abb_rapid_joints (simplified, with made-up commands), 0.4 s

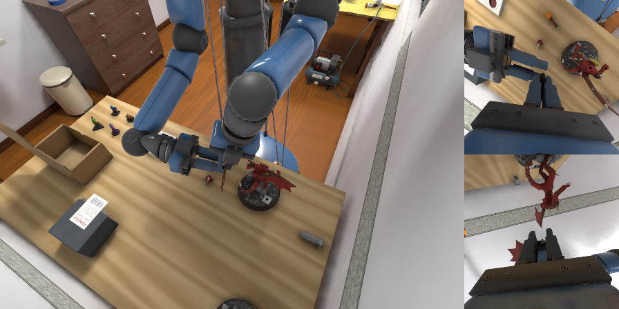R joints 43 -3 78 78 -101 -106, 418 -235 197, 48 86 -15, -87 49 3, 20. L joints -45 34 64 15 -94 25, 435 -228 226, -14 -22 -96, 36 90 -26, 11. Torso joints 830. Base. Camera 726 -276 687, -55 13 -83, 28 96 -4
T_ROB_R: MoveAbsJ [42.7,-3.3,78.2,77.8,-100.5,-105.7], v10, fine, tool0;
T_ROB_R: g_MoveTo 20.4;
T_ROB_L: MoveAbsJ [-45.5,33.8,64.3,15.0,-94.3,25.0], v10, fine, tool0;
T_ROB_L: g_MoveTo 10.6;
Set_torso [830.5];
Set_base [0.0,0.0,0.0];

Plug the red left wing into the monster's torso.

T_ROB_R: MoveAbsJ [44.3,-3.1,78.0,77.4,-102.1,-105.9], v30, fine, tool0;
T_ROB_R: g_MoveTo 22.7;
T_ROB_L: MoveAbsJ [-45.5,33.7,64.3,15.0,-94.3,25.0], v10, fine, tool0;
T_ROB_L: g_MoveTo 0.0;
Set_base [0.1,0.1,0.0];
